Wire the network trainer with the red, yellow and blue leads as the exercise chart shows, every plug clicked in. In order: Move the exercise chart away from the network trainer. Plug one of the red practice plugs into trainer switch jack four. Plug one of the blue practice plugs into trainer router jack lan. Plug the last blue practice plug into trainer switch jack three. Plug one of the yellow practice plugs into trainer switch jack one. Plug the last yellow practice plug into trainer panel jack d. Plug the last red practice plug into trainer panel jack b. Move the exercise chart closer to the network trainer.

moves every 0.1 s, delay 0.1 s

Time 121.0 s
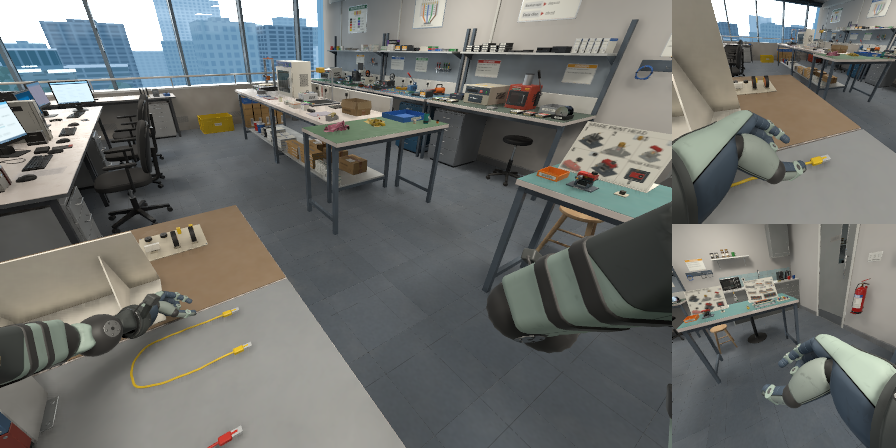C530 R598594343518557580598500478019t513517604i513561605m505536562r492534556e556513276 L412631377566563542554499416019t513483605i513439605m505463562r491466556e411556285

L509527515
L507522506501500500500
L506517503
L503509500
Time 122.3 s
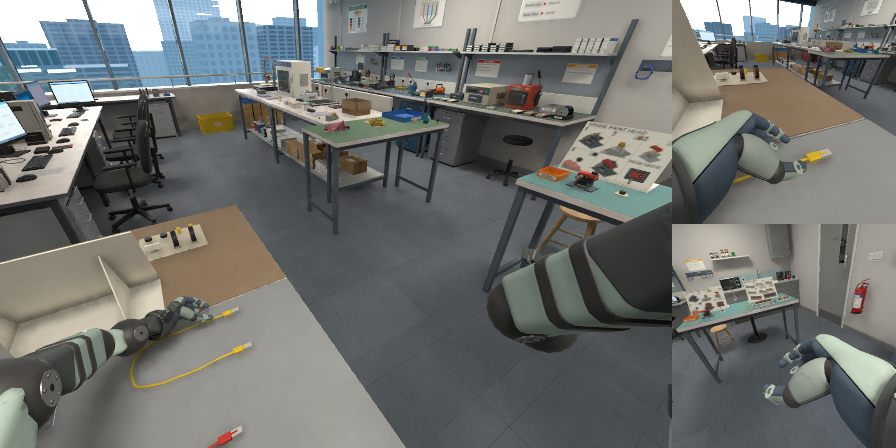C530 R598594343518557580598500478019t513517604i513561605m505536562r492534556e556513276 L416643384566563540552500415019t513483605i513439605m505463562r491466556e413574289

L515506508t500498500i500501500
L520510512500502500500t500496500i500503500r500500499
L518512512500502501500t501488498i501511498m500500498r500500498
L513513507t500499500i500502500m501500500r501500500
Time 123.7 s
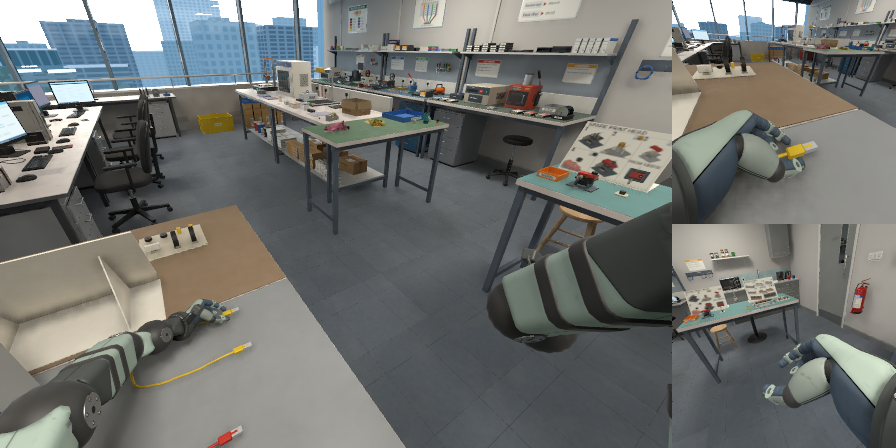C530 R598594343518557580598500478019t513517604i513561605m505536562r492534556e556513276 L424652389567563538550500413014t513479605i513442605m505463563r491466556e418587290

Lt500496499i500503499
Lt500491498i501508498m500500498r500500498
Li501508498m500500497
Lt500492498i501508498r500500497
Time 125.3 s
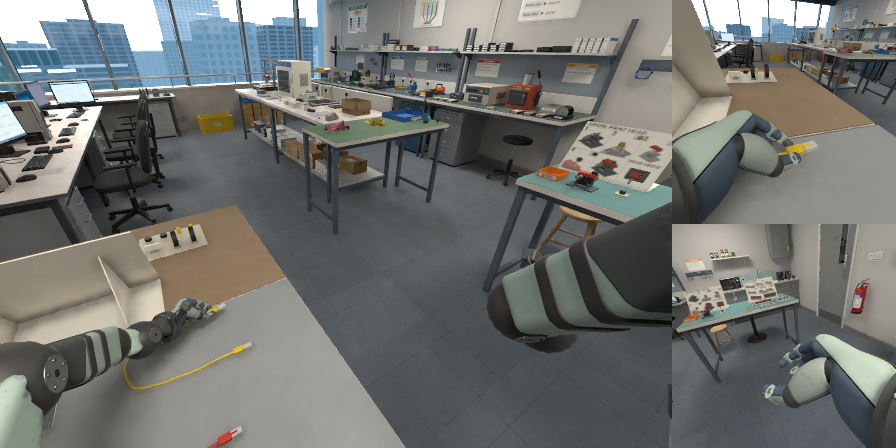C530 R598594343518557580598500478019t513517604i513561605m505536562r492534556e556513276 L416643383559563550565500424003t513471604i514449605m505462553r491465548e417569290

L478490477500482500500t501489496i501512496r500499499
L478490477500482500500t502488496
L477490478500482500500t502487496i503513495
L478490479500482500500t502485495i503515494
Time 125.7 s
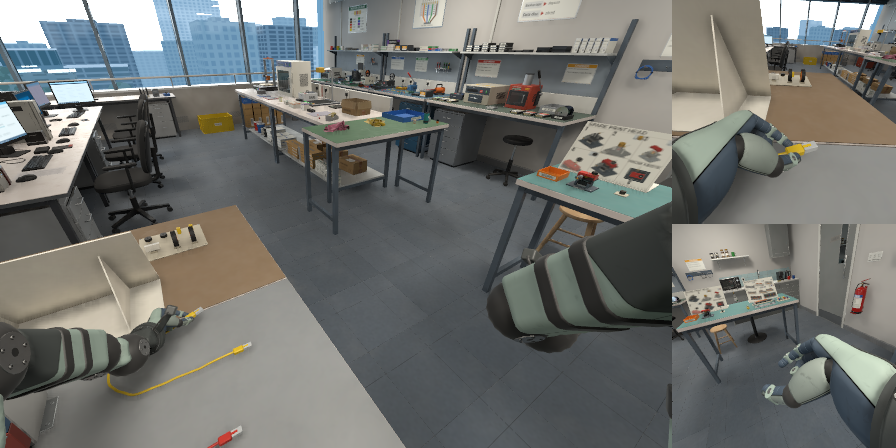C530 R598594343518557580598500478019t513517604i513561605m505536562r492534556e556513276 L406639375544563564582500443002t513471604i513449605m505462553r491464547e416557287

L481491482500485500500
L487493486500489500500t502484494i502516494
L493496492500493500500
Lt502483494i501517493
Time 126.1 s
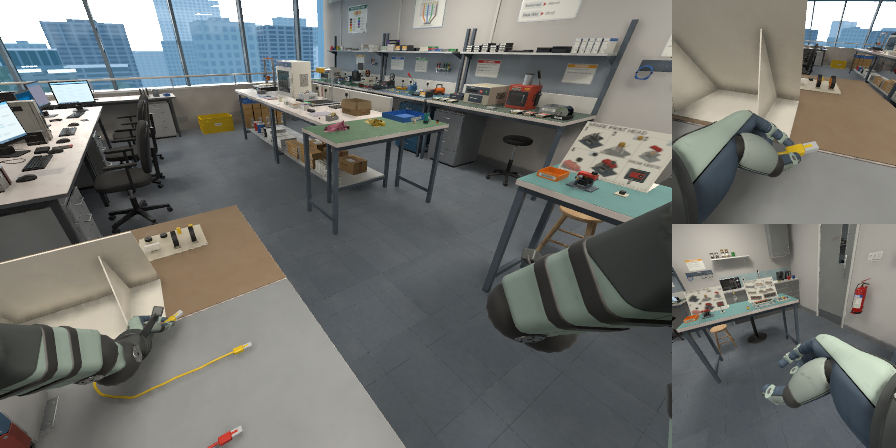C530 R598594343518557580598500478019t513517604i513561605m505536562r492534556e556513276 L399636369531563571592500460002t512471604i515450605m505462553r491464547e414550284

Lt503483494i501517493
hold
hold
L500499499
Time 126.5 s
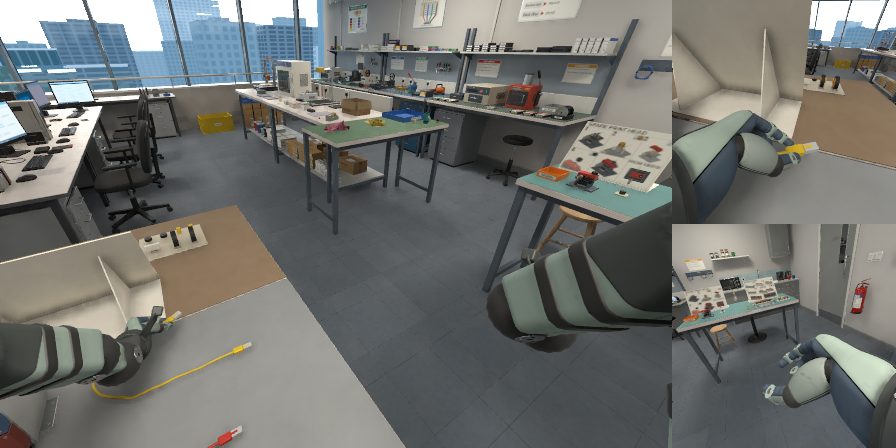C530 R598594343518557580598500478019t513517604i513561605m505536562r492534556e556513276 L399636369530563572592500461002t512470604i515450605m505462553r491464547e414550284

hold
L499500500
Lt505483494
hold
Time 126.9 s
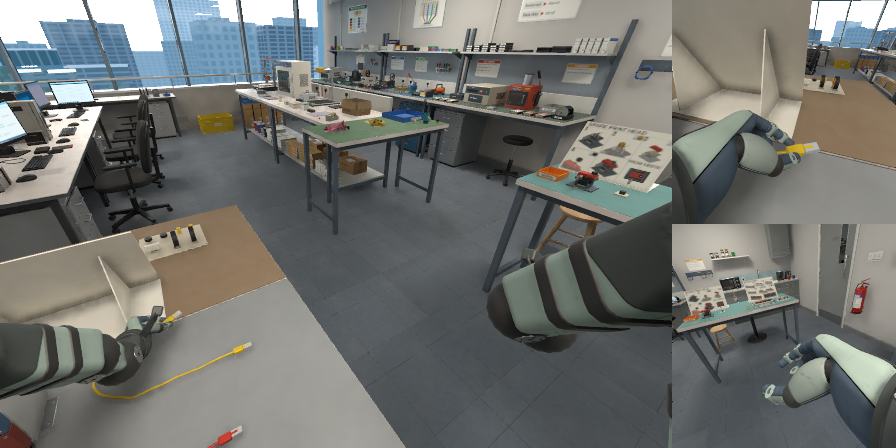C530 R598594343518557580598500478019t513517604i513561605m505536562r492534556e556513276 L398636369530563572592500461002t512470604i516450605m505462553r491464547e414550284

hold
L501499498
B499499502
B492494513
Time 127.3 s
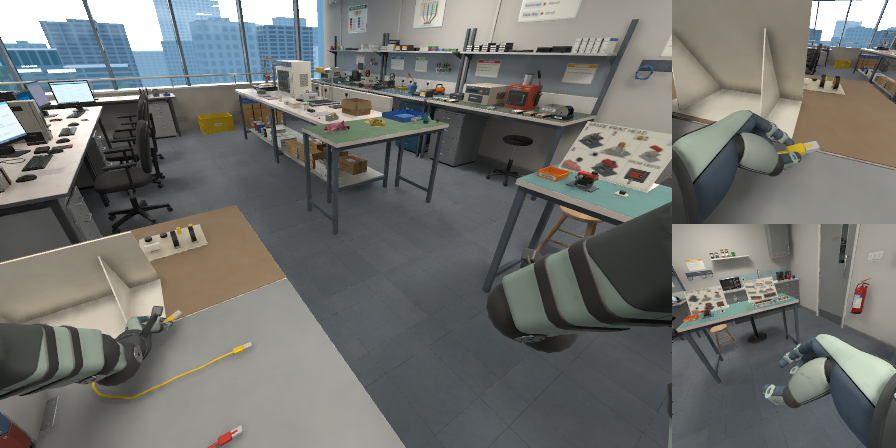C530 R598594343518557580598500478019t513517604i513561605m505536562r492534556e556513276 L398636369530563572592500461002t513470604i516450605m505462553r491464547e414550284

B482486530
B472478548
B466472559
B462470564
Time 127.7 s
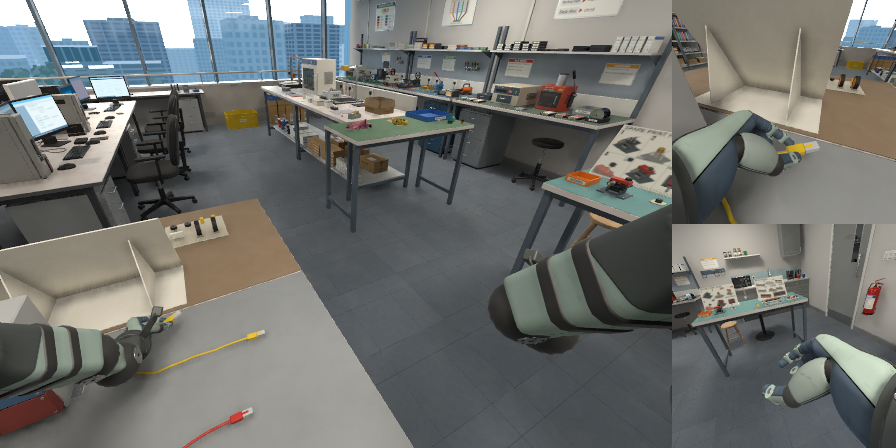C531 R599594342518557580598500478019t513517604i513561605m505536562r492534556e557512275 L399637368531563571592499461002t513470604i516450605m505462553r491464547e415549286

Lt501482493 B464471562
B470476552
B479483536
B490492517
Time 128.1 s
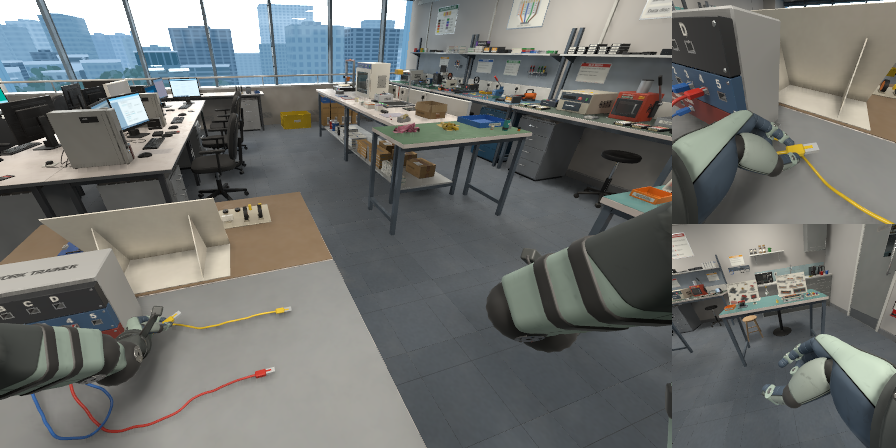C530 R598594344518557580598500478019t513517604i513561605m505536562r492534556e555513278 L398636370530563572592500461002t511470604i516450605m505462553r491464547e414550288

L498502502500500500500
L498501500
hold
hold
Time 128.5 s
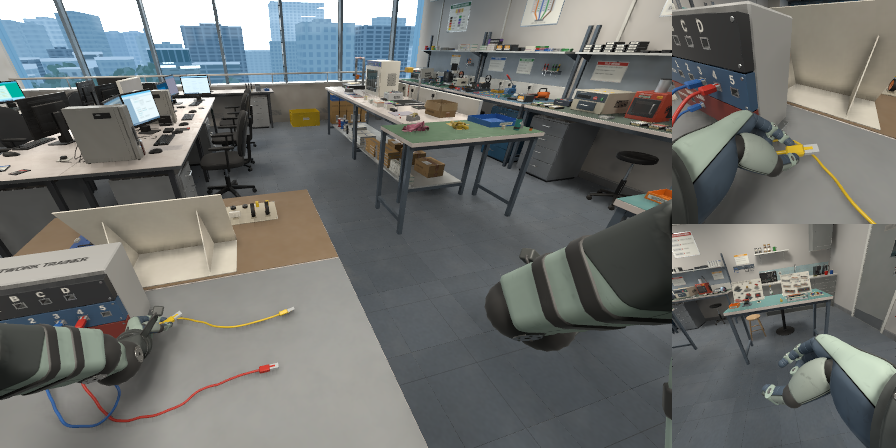C531 R598595343518557580598500478019t513517604i513561605m505536562r492534556e557513276 L398637369530563572592500461001t510470604i516450605m505462553r491464547e415551284

hold
hold
hold
hold
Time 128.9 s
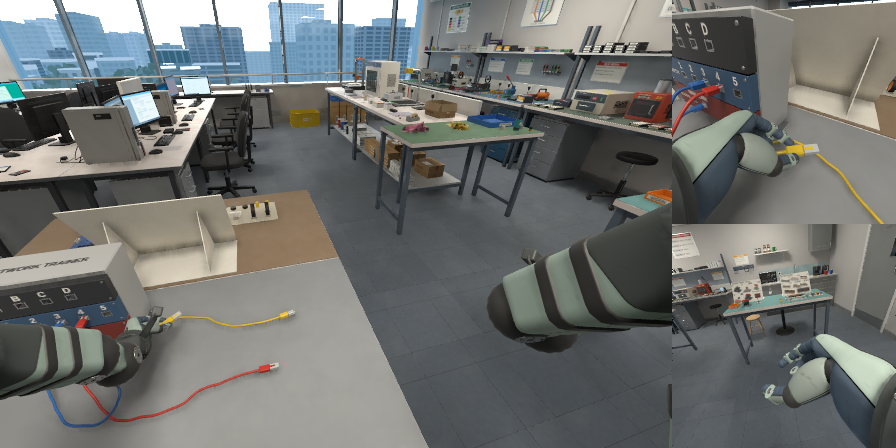C530 R598594343518557580598500478019t513517604i513561605m505536562r492534556e556513276 L398636369530563572592500461001t510470604i516450605m505462553r491464547e414550284

hold
L500499499
L500498497
L500493487500497500500
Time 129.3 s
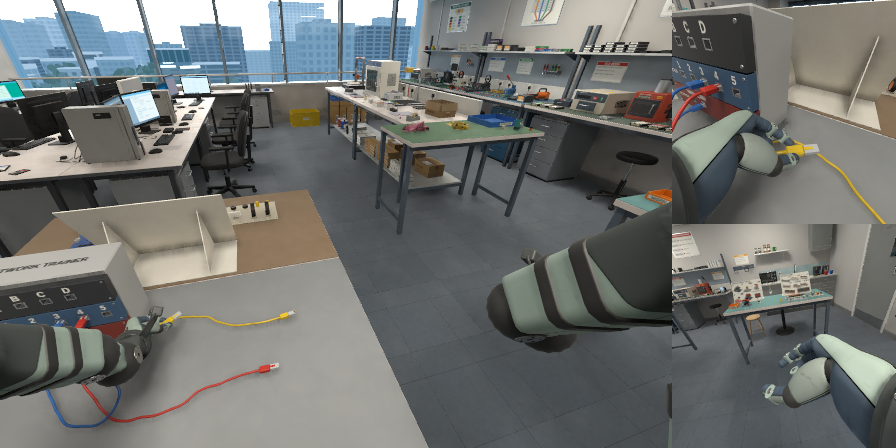C530 R598594343518557580598500478019t513517604i513561605m505536562r492534556e556513276 L398636369530563572592500461001t510470604i516450605m505462553r491464547e415550284

L500487474500494500500
L501481462500490500500
L500478454500488500500
L499476451500487500500
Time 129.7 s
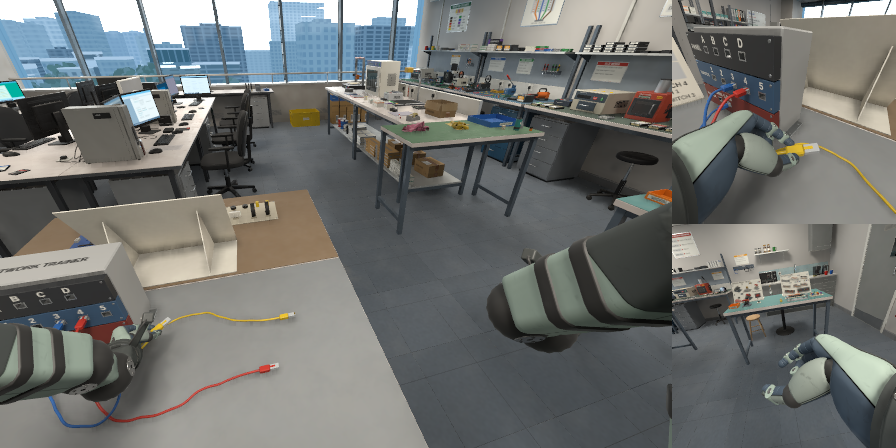C530 R598594343518557580598500478019t513517604i513561605m505536562r492534556e557513276 L398631357523563574596500471001t510470604i516450605m505462553r491464547e414543280

L496476451500487500500
L489478453500487500500
L481480455500486500500
L472484459500486500500
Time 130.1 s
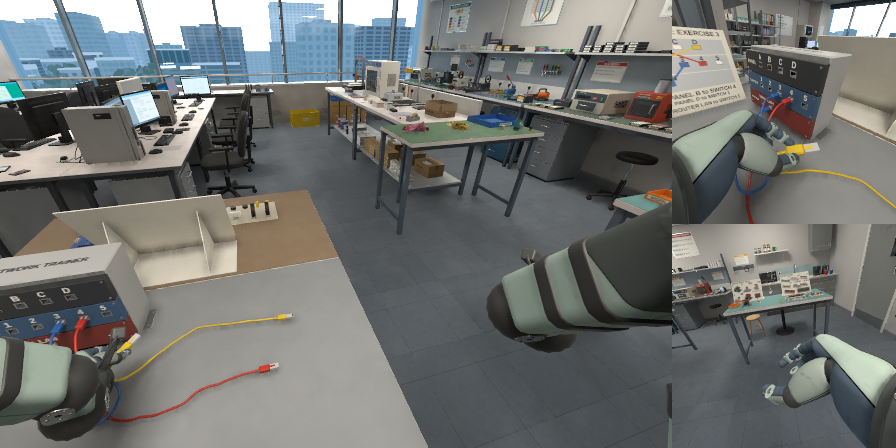C530 R598594343518557580598500478019t513517604i513561605m505536562r492534556e556513276 L394622338509563577599500489001t510470604i516450605m505462553r491464547e413532271

L465487463500487501500
L458491469499488501500
L454493474499489500500
L452496479500489500500
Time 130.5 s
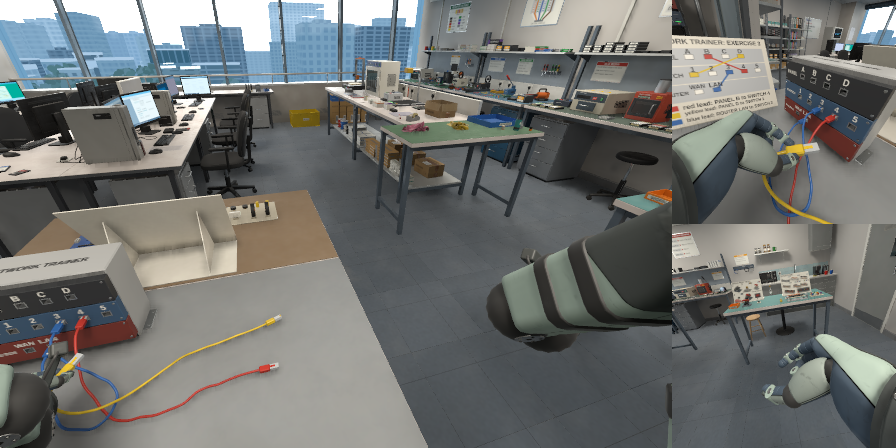C530 R598594343518557580598500478019t513517604i513561605m505536562r492534556e556513276 L378617324494563577600500507001t511470604i516450605m505462553r491464547e409527263

L451498482500489500500
L450500487500489500500
L450501493499489499500
L451505502498490497500
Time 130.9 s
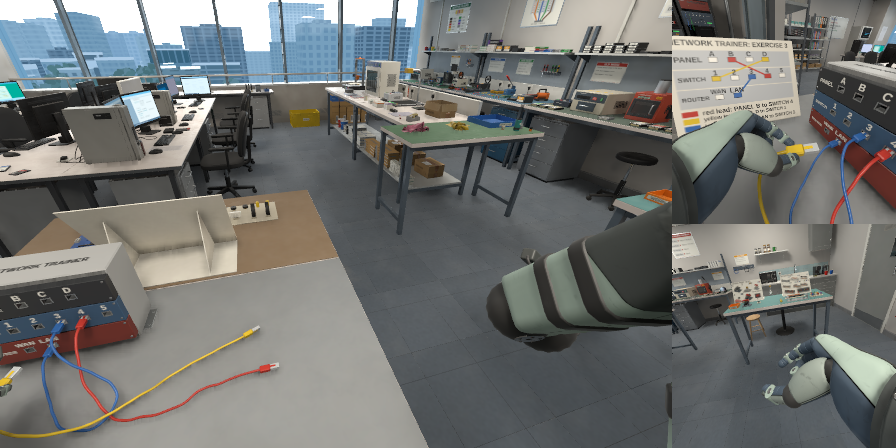C530 R598594343518557580598500478019t513517604i513561605m505536562r492534556e557513277 L357617318483563576597500522001t511470604i516450605m505462553r491464547e401528255

L453509513497492495500
L459513524497493493500
L466514531497493493500
L476511530498495495500
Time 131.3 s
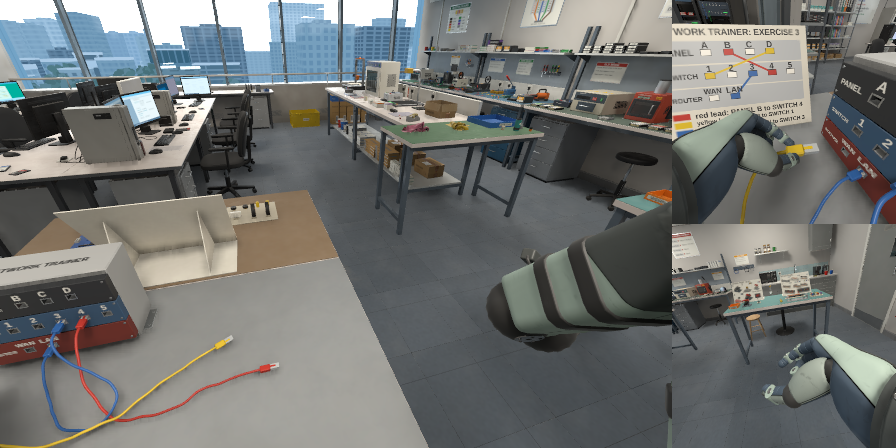C530 R598594343518557580598500478019t513517604i513561605m505536562r492534556e557513277 L338621326480568571594493534001t511470604i516450605m505462553r491464547e396536259

L486506526
L493502520
L497500515
L499499509
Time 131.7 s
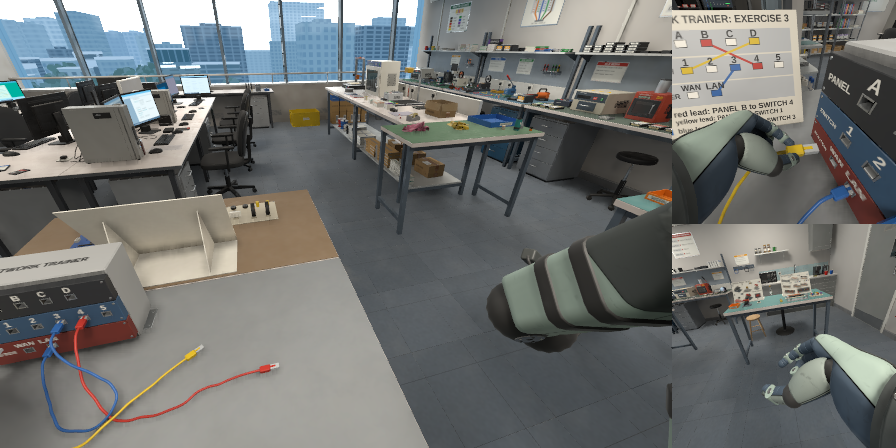C530 R599594343518557580598500478019t513517604i513561605m505536562r492534556e557513276 L332624335480570569592490537001t511470604i516450605m505462553r491464547e396545267

hold
hold
hold
hold
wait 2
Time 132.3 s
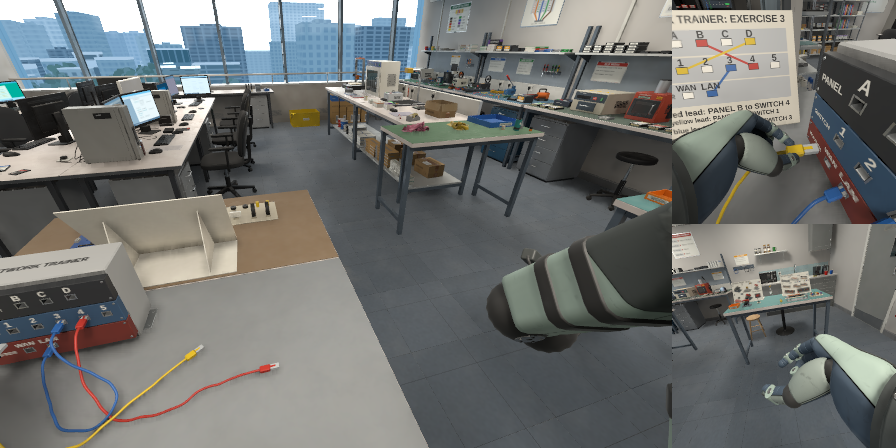C530 R598594343518557580598500478019t513517604i513561605m505536562r492534556e557513276 L331625338479569569592491537001t511470604i516450605m505462553r491464547e397547269

hold
L501498499
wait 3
L501499503501498499500
L500498507502496498500
L499498511503495496500
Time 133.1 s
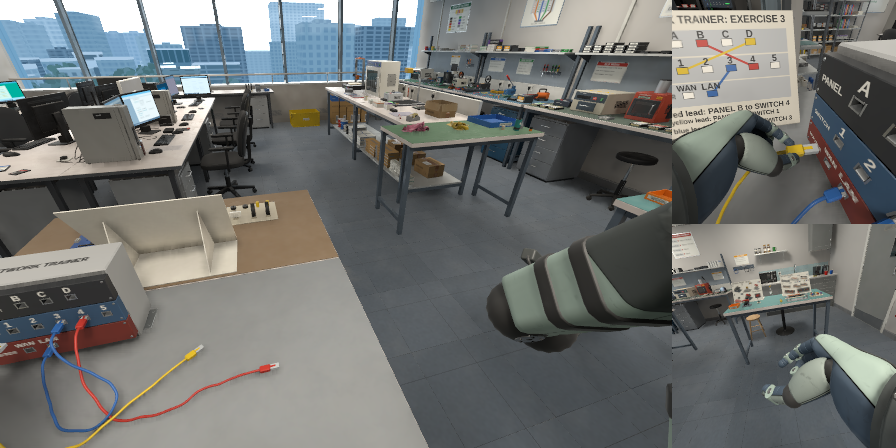C530 R598594343518557580598500478019t513517604i513561605m505536562r492534556e557513276 L331624338479569569592490538001t511470604i516450605m505462553r491464547e397547270

L499498513503494496500
L499498512502495497500
L500498510501497498500
L500499507
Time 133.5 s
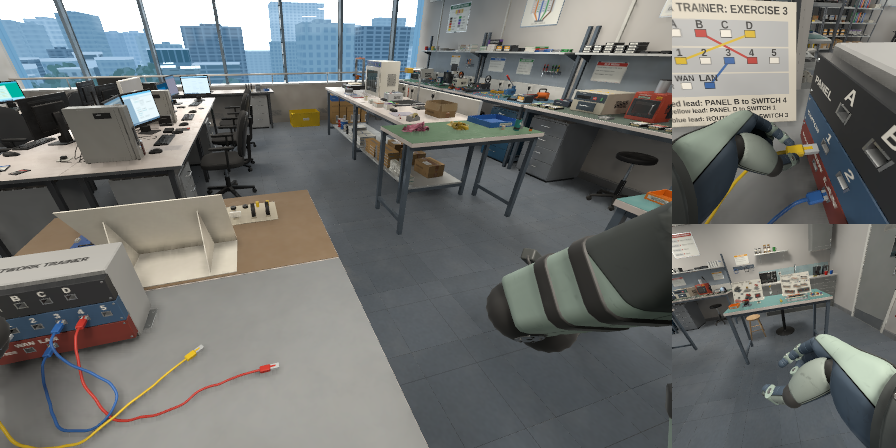C530 R598594343518557580598500478019t513517604i513561605m505536562r492534556e557513276 L331624344478568570588484544001t511470604i516450605m505462553r491464547e398551273

L500498506
L499499505
L499498505
L500499505
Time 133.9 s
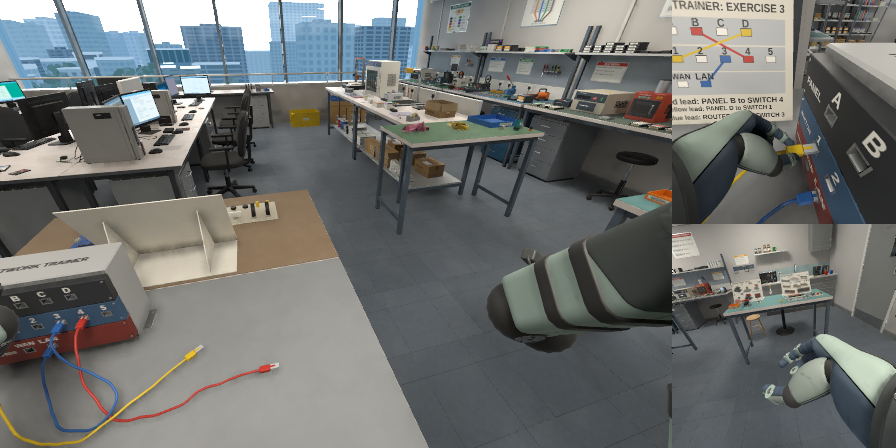C530 R598594343518557580598500478019t513517604i513561605m505536562r492534556e557513276 L330624346477568570587483545001t510470604i516450605m505462553r491464547e399554275

L500498505
hold
hold
hold
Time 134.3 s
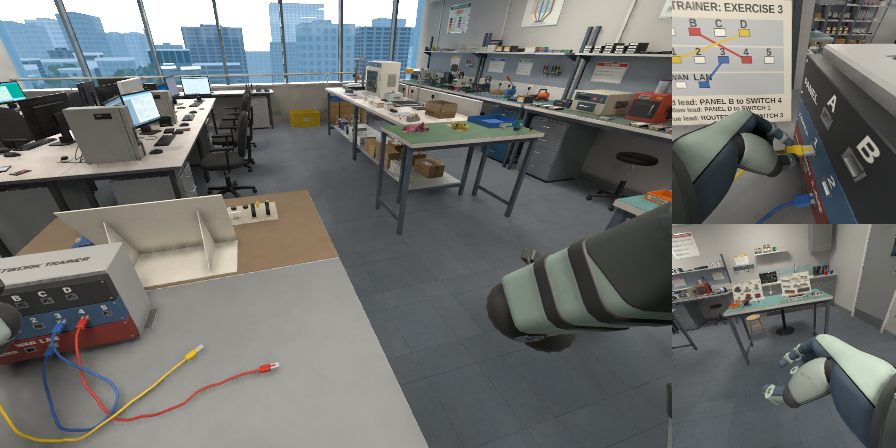C530 R598594343518557580598500478019t513517604i513561605m505536562r492534556e556513277 L329624348477568570587483545001t509469604i516450605m505462553r491464547e400556277

L502499501
L502499501501500500500
hold
L501500501504501503500t505486495i500515494
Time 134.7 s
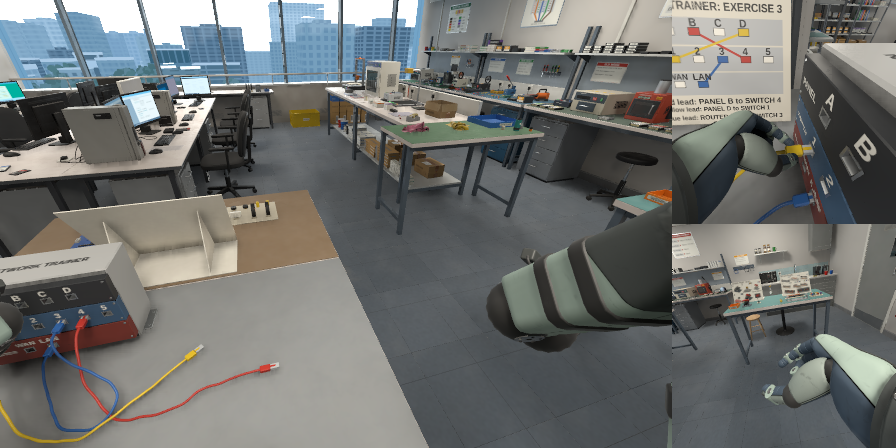C530 R598594343518557580598500478019t513517604i513561605m505536562r492534556e557513277 L329624348477568570587483545001t509469604i516449605m505462553r491464547e400556277

L502500500510503507500t505488496i500514495
L502500500514504510500t505489497i500512496
L502501500516504511500t504490497i501511496
L501501500516504512500t504490497
